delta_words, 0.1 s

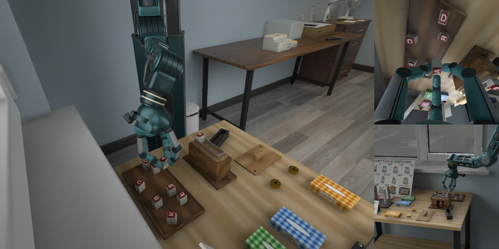R -64 378 430, 21 97 -14, 87 -12 48, 21, tips 0 -19 152, 18 10 153, -14 8 150. Base. Camera 470, -1 53 85, 100 2 0

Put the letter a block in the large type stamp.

R right 39 up 33 away 25 tipnear 1 cw 7 tipleft 1 close 15t500504499i495498497m500500500 B500500500
